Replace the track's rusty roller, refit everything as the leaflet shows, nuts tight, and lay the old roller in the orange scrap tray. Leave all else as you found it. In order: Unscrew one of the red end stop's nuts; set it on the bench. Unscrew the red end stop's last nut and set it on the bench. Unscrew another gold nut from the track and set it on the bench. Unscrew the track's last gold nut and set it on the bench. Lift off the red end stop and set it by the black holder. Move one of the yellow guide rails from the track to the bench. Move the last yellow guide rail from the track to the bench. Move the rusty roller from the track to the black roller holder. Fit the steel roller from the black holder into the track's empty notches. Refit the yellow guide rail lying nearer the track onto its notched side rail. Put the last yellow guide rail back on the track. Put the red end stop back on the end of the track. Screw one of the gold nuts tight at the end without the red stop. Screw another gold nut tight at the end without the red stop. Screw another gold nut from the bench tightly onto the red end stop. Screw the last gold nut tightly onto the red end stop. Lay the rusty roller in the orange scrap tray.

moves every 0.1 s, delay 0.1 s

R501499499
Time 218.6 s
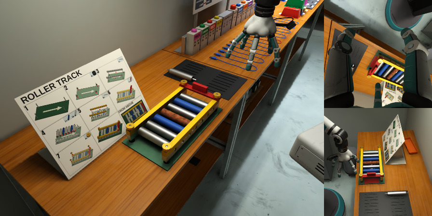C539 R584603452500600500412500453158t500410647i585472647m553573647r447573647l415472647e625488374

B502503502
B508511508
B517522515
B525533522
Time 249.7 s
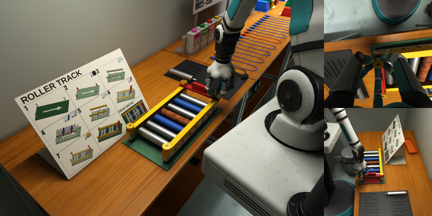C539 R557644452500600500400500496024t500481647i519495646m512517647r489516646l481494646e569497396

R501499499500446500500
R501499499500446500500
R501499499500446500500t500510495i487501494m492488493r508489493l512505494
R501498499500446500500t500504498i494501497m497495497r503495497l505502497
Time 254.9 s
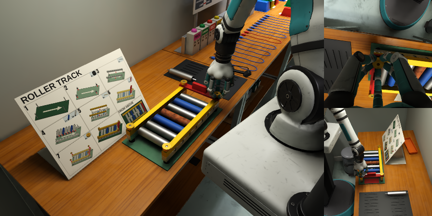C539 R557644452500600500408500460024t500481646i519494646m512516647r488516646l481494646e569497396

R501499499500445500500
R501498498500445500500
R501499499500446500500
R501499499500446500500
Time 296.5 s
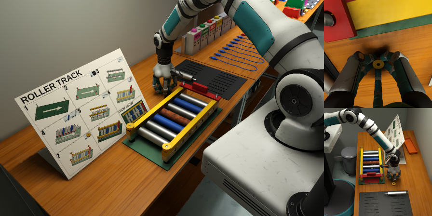C539 R502664488500600500402500522028t500480647i521494647m514518648r488518647l479494647e540534421

Rt500494499i505498499m503505499r497504499l495499499
Rt500492500i508497500m504506499r495506500l492497500
Ri507498501m503505500l494498501
Ri503499501r498503501
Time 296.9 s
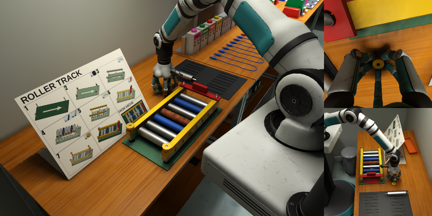C539 R502664488500600500402500522040t500472646i527491646m517523647r484523646l473492646e540534421

Rm500501500
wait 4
R501493499500502500500
R501485499501505500500
R501472500501508500500
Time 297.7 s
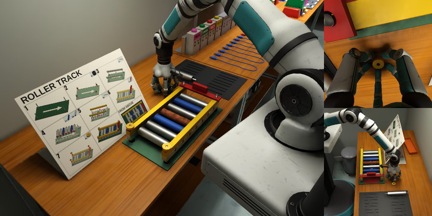C539 R502662488500600500403500524042t500471647i527491647m517524647r483524647l472491647e540532420

R501463498500512500500
R500456496500517500500
R499456489499522500500
R496468473499532500500
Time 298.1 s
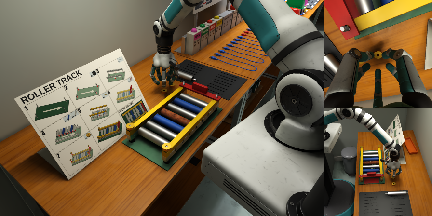C539 R502647487500600500410500544042t500471647i527491647m517524647r483524647l472491647e543521414

R494483457500541500500
R491492450500544500500
R490495450500544500500
R489496451499544500500
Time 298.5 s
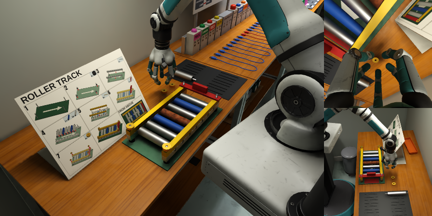C539 R499640469500600501449499586042t500471647i527491647m517524647r483524647l472491647e543510403

R487496451499544500500
R485496452499544500500
R484497454500544500500
R483497455500543501500
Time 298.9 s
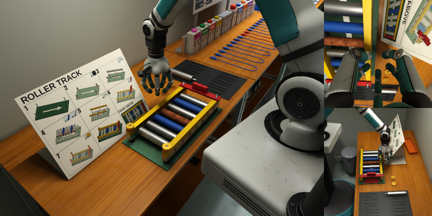C539 R493638448501600500512500599042t500471647i527491647m517524647r483524647l472491647e541504392

R481496456500543501500
R480496457499543500500
R478496458499542500500
R477497459500542501500
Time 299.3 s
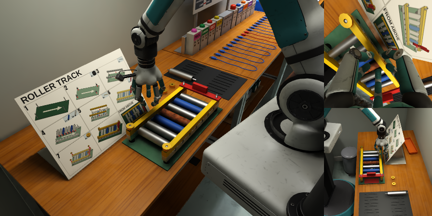C539 R484637429501600500569499573042t500471647i527491647m517524647r483524647l472491647e538501383

R476498460500543501500
R475499462499543500500
R478506467499541500500
R486518478500536501500
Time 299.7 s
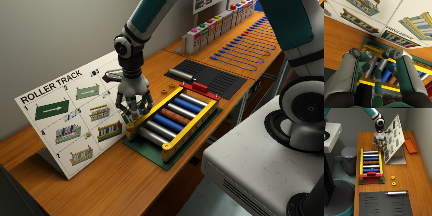C539 R473637412501600500598499519042t500471647i527491647m517524647r483524647l472491647e533501377

R494525489500529501500
R499522496500519500500
R501514499500511500500
hold
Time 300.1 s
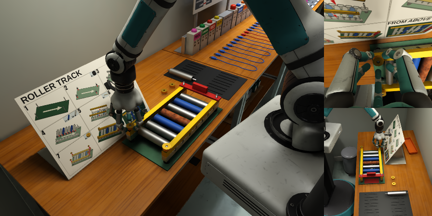C539 R470647408501600500598499482042t500471647i527491647m517524647r483524647l472491647e528505378

R502500500
hold
hold
hold
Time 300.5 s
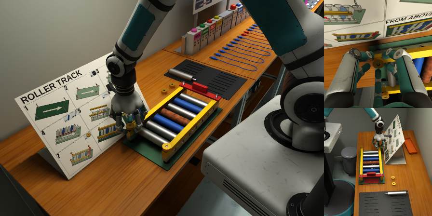C539 R470647408500600500598500480042t500471647i527491647m517524647r483524647l472491647e528506378

hold
hold
R502499501
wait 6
R501499499
R502500499t500502500i498500500m499499500r501498500l502500500
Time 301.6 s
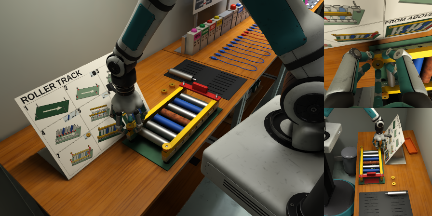C539 R471647408500600500598500480042t500471647i527491647m517524647r483524647l472491647e528506378

R502500499t500505500i495501500m497496500r503495500l505501500
Rl505501500
Rt500505500i495502500m497496500r503495500l505502500
Rt500505500i495502500m497496500r503495500l506502500
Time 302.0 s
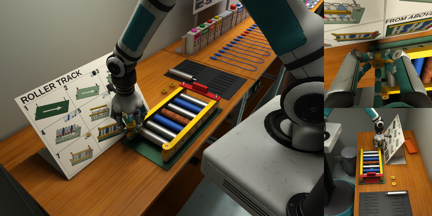C539 R471648408501600500598500480034t500476647i523492647m515521647r486520647l476492647e528506378

Rt500505500i495502500m497496500r503495500l506502500
Rt500505500i499500500m497496500r503495500l506502500
Rt500499500m497495500r501499500l501500500
R502499500500497500500t500502499i496501498m499498499r502497498l504501498
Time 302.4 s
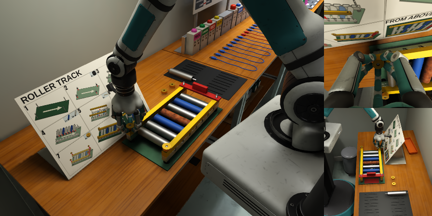C539 R471647408500600500598500480026t500479647i521493648m512517647r488516648l481494648e528506378

R502499500500478500500t500506497i490503496m495494496r505493495l509503495
R501499500500458501500t500511495i485505493m492490493r509489493l515505492
R501499500499448501500t500513493i483505491m491487491r511487491l517506490
R501498499500446500500t500512494
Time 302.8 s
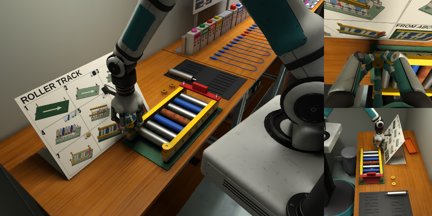C539 R471648408500600500595500530023t500480647i520494647m511516647r488515647l482494647e528506378

R501498499500446500500l516505491
R501498499500446500500
R502498500500446500500
R501498500500446500500
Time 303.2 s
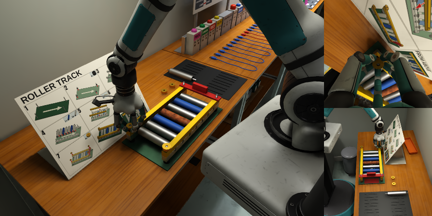C539 R471648408500600500553500585023t500481646i520494647m511516646r488515647l482495647e528505378

R501498500499446500500
R501498499499446500500
R501498499500446500500
R501498499500446500500
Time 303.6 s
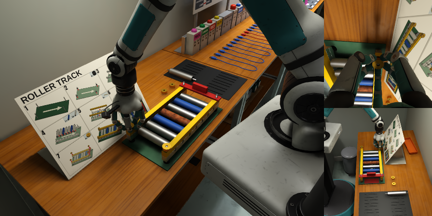C539 R471648408500600500477500597023t500481646i520494647m511516646r488515647l482495647e528506378

R501498499500446500500
R502498499500446500500
R502498499499446500500
R502498499499446500500
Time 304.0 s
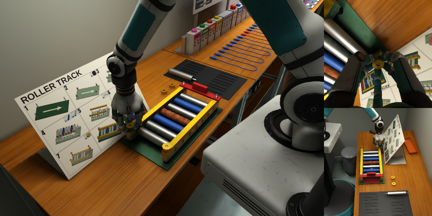C539 R471648408500600500414500551023t500481646i520494647m511516646r488515647l482495647e528505378

R502498499500446500500
R502498499500445500500
R502498499500445500500
R502498499500446500500i484503492m492487492r512488491l516504491
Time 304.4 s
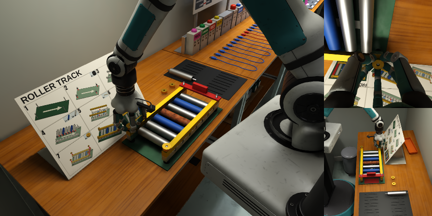C539 R471648408500600500407500464023t500481646i520494647m511516646r488515647l482495647e528505378

R502498499500446500500
R502498499500446500500
R502498499500446500500
R502498499500446500500
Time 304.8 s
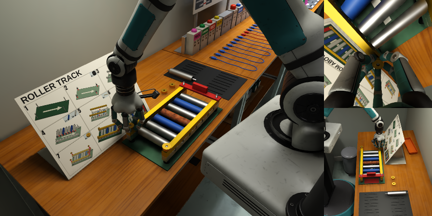C539 R470647408500600500452500412023t500481647i520494647m511516646r488515647l482495647e528505378

R502498499500446500500
R502498499500446500500t500511495m492488492r511488492l516503492
R502498499500446500500t500505498i492502497m496494497r506494497l508502497
R502498499500446500500t500500499i500501500m500501500r500500501l500501500
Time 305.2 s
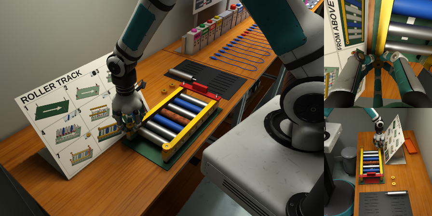C539 R470647408500600500529500404023t500480647i520493647m511516646r488515647l482494647e528505378

R502498500500456500500t500500499i501500500r500501500l499500500
R502499500500477500500t500500499r500501499
R502499500500493500500t500500499i500499499m501500500r500501499l499500499
Rt500499500i501499499m501501500r500502499l499500499
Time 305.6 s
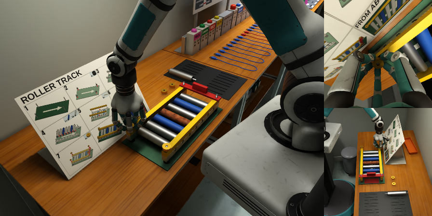C539 R471647408500600500572500431027t500478647i522493647m512517647r487516647l480493648e528505378

Rt500495500i504498499m503504500r497505500l495499499
Rt500495500r497505500
Ri503499500r498503500
R501499500500509500500t500499500i501500500
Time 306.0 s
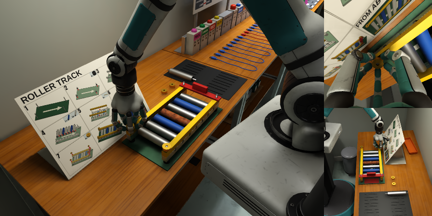C539 R471647408500600500572500431036t500474647i525492646m514520647r485521647l476493646e528505378

R501499500500529500500t500501500
R501499500500546500500
R501499500500553500500
R502499499500554500500
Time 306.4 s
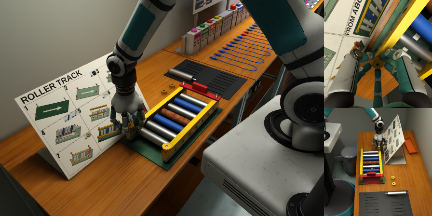C539 R471647408500600500532500405036t500474647i525492646m515521647r484521647l475492646e528505378

R502499499500554500500
R501499500500554500500
R501499500500554500500
R501499500500554500500
